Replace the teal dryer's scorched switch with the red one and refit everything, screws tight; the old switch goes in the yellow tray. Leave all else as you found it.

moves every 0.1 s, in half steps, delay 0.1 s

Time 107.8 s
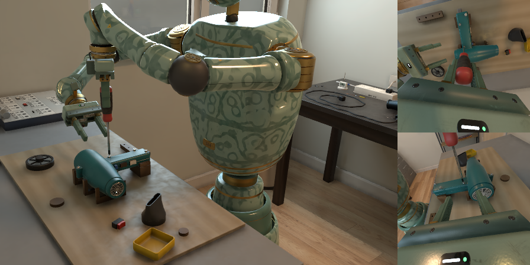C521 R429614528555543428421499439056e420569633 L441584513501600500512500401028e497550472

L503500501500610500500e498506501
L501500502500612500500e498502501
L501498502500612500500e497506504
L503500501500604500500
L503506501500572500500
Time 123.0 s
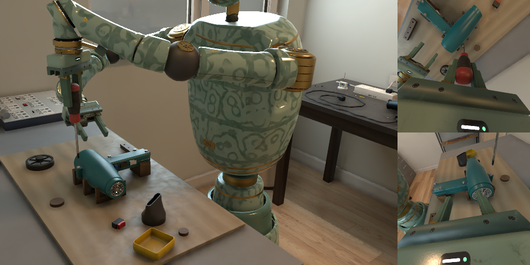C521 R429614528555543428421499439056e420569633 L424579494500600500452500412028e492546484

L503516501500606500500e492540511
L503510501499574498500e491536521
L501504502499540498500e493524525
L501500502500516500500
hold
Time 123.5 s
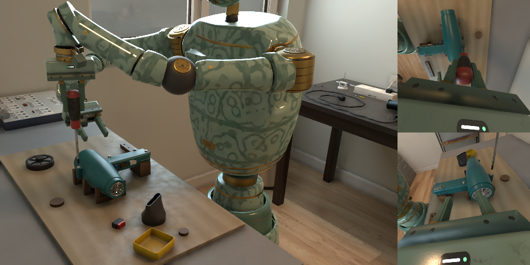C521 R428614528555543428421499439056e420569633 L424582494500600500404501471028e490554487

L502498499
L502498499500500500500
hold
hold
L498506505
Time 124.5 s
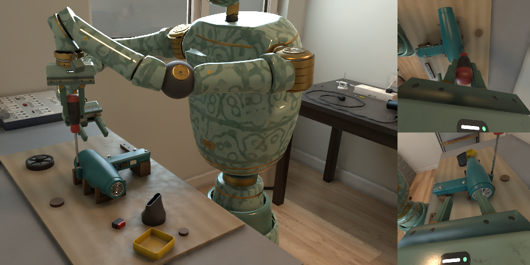C521 R429614528555543428421499439056e420569633 L423585496500600500404500473028e490557488

hold
L500504500500452500500e503488485
L501504497500402500500e509470467
L500504496501382502500e511464466
L501504497501378502500
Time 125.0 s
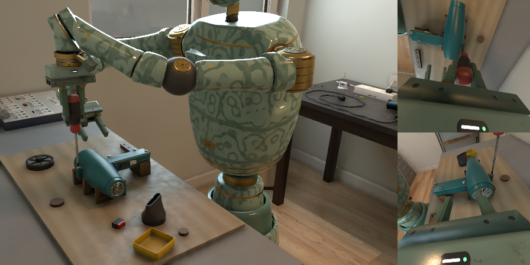C521 R429614528555543428421499439056e420570633 L423586495500600500426500433028e491554486

L502502499500378500500
L501504497502378499500
L503504496502380499500
L503504498500382500500
L504504500500380500500
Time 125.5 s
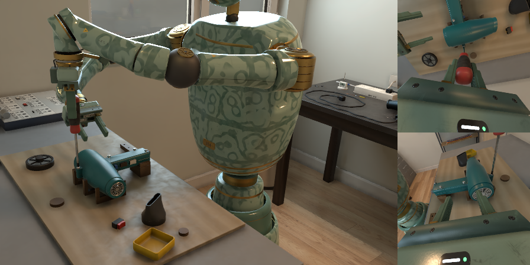C521 R429614528555543428421499439056e420569633 L423586495499600500528500404028e492549482

L504504500502380499500
L503504498502380499500
L503504501502380499500
L503504501502380499500
L503504501502380499500
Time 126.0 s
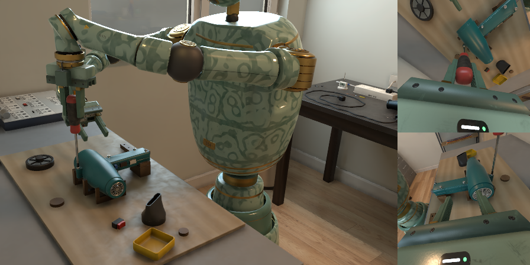C521 R429614528555543428421499439056e420569633 L424586494499600500599500484028e494544479

L503504501502380499500
L504504503502380499500
L502504503502380499500
L502504503502380499500
L502504503500380500500e505474504
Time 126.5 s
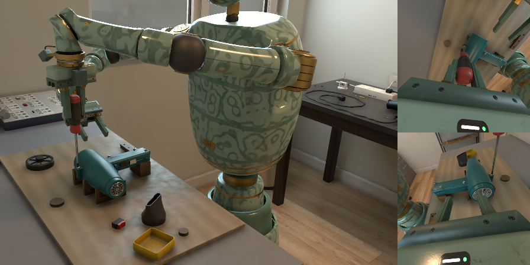C521 R429614528555543428421499439056e420569633 L424586494500600500558500581028e494539479

L502502503501380502500
L499502503501380502500e501490502
L498502501502380499500e499506503
L498502501500380500500
L499502503501380502500e499502498
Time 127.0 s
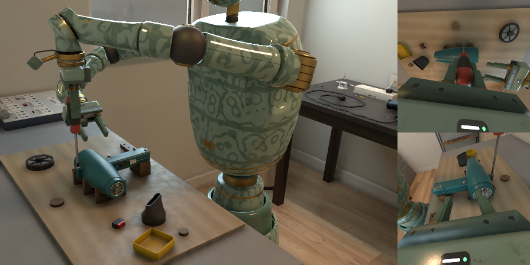C521 R429614528555543428421499439056e420570633 L424586495501600500452500588028e495535480

L500502500499380503500
L500502500501382502500e499500498
L497502499500380500500
L497504499500388500500
L500504500498420501500
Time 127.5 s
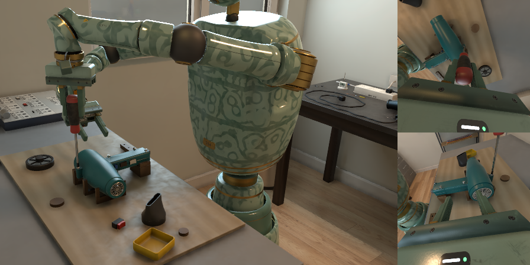C521 R429614528555543428421499439056e420569633 L424586495501600501400501496028e495534481

L502502499498454501500
L502494499500480500500
L502484499
L500484500
hold
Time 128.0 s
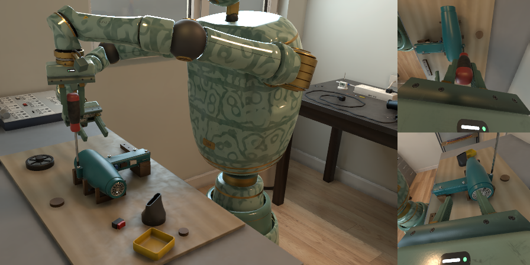C521 R428614528555543428421499439056e420569633 L424584495500600501406501465028e495532482

hold
hold
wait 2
L503500501500546500500
L504502500500592500500
L503500498500610500500
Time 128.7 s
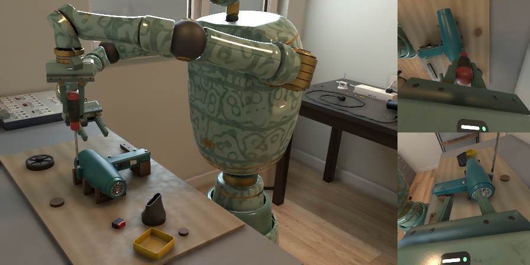C521 R429614528555543428421499439056e420569633 L424584495500600501401500488028e495532482

L503498498499610498500
L503498501497612499500
L501500502500612500500
L502498499500612500500
L502500499500610500500
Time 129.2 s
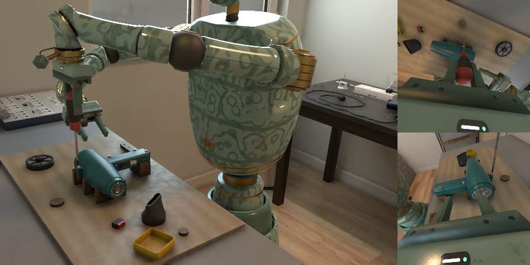C521 R429614528555543428421499439056e420569633 L424584495501600501440500580028e494538480

L502498499500610500500
L503498501500612500500
L503500501498612501500
L500500500498612501500
L499498498499610498500
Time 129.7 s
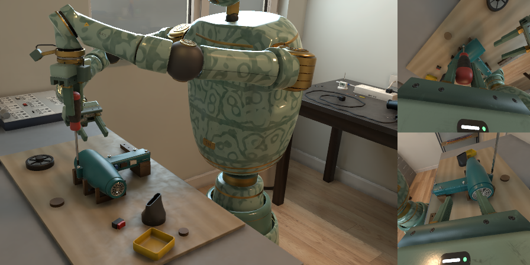C521 R429614528555543428421499439056e420569633 L424584495500600500539500592028e494544479

L500498500499612498500
L500498500500612500500
L500498500500612500500
L500498500500612500500
L499498503500612500500e500508504
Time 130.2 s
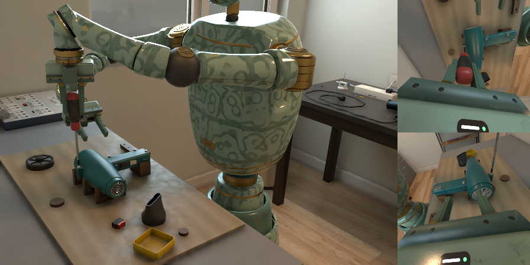C521 R429614528555543428421499439056e420569633 L424584494501600501599499512028e492548482

L499500503500612500500e499502503
L500498500500610500500e500496500
L500498500500610500500
L500498500500610500500e501500502
L501500502500612500500e502500499
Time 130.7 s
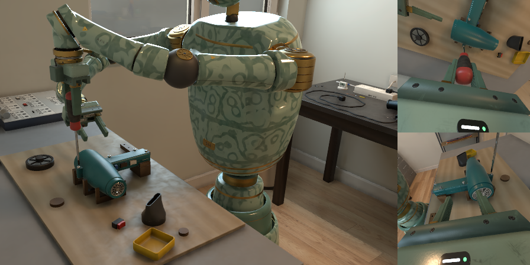C521 R429614528555543428421499439056e420569633 L423584495501600500560500420028e492549483

L501498502501610502500e500498496
L501500502500612500500e501500497
L501498502500612500500
L502498503500612500500
L501500502500612500500
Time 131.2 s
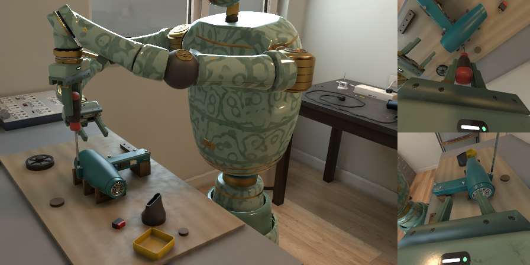C521 R428614528555543428421499439056e420570633 L423584495500600500462500408028e492550483

L501500502500612500500
L501500502500606500500e494520517
L502506503499576498500
L503512501499538498500
L502510499500514500500
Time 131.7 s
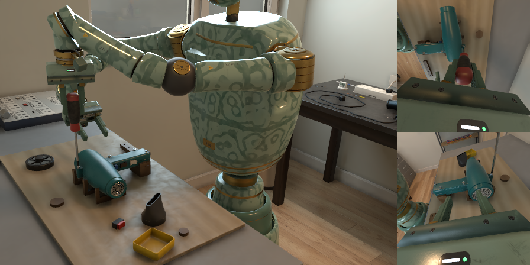C521 R429614528555543428421499439056e420569633 L423585495500600500405501469028e490555487

L502504499
hold
hold
L500502500500450500500e503486485
L499504498500400500500e508470470
